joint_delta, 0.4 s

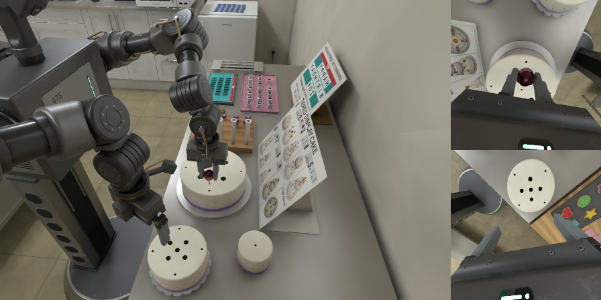R joints 131 40 -121 126 -70 23 -73, 432 -283 1044, 0 0 -100, 91 -42 0, 110. L joints 110 -8 -113 80 -68 24 89, 520 -35 967, 0 0 -100, -100 0 0, 33. Torso joints 710. Base. Camera 670 -595 1579, -13 74 -66, 98 17 0

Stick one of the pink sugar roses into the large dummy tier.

R500501500500500500499500 L498495500494501498500498 B500500500
